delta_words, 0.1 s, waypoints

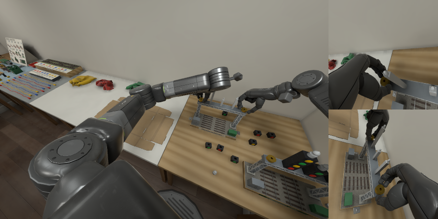R 381 419 383, -7 100 -1, -55 -3 83, 27, tips 15 26 124, 24 68 126, 6 68 125, -10 40 66, -22 39 60. L 188 418 469, 7 100 5, 24 3 -97, 23, tips 18 -28 124, 23 -65 125, 7 -67 125, -10 -43 56, -22 -41 51. Base. Head 40 43. Camera 586, -3 73 69, 100 5 0

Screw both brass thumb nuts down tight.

R right 0 tipnear 1 cw 3 close 9t502511497i500494499m500495498r500500500l500500499 L right 0 cw 3 tipleft 1 close 6t499491498i499504499m500504499r500503509l501502507 B500500500 E499500
